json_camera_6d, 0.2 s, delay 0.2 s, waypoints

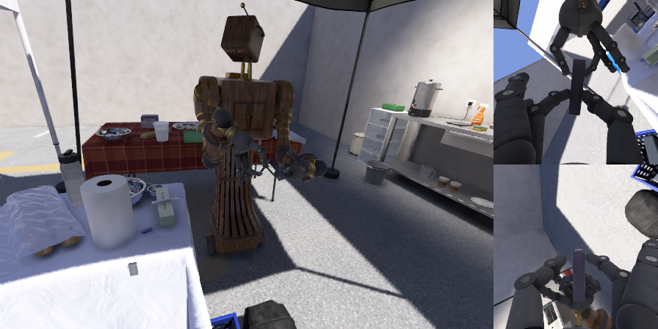R 47 13 764, 59 77 -25, -50 59 64, 29, tips 0 -24 145, 23 100 131, 0 23 146, -23 102 129. L 121 24 810, -78 4 -62, -49 58 65, 12, tips 0 17 143, 23 -78 146, 0 -13 145, -23 -77 145. Camera 581, 6 -92 -39
{"right": {"position": [0.047, 0.013, 0.764], "rotation": [-0.638, 0.251, -0.727, -0.497, 0.587, 0.639], "gripper": 0.029, "thumb": [0.000, -0.024, 0.145], "index": [0.023, 0.100, 0.131], "middle": [0.000, 0.023, 0.146], "ring": [-0.023, 0.102, 0.129]}, "left": {"position": [0.121, 0.024, 0.810], "rotation": [-0.384, -0.815, 0.435, -0.490, 0.579, 0.652], "gripper": 0.012, "thumb": [0.000, 0.017, 0.143], "index": [0.023, -0.078, 0.146], "middle": [0.000, -0.013, 0.145], "ring": [-0.023, -0.077, 0.145]}}

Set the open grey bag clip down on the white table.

{"right": {"position": [0.048, 0.016, 0.766], "rotation": [-0.384, 0.516, -0.765, -0.493, 0.586, 0.643], "gripper": 0.030, "thumb": [0.000, -0.024, 0.145], "index": [0.023, 0.103, 0.129], "middle": [0.000, 0.023, 0.146], "ring": [-0.023, 0.102, 0.129]}, "left": {"position": [0.123, 0.032, 0.805], "rotation": [-0.281, -0.811, 0.513, -0.489, 0.581, 0.650], "gripper": 0.000, "thumb": [0.000, -0.008, 0.131], "index": [0.023, -0.078, 0.146], "middle": [0.000, 0.023, 0.123], "ring": [-0.023, -0.077, 0.145]}}
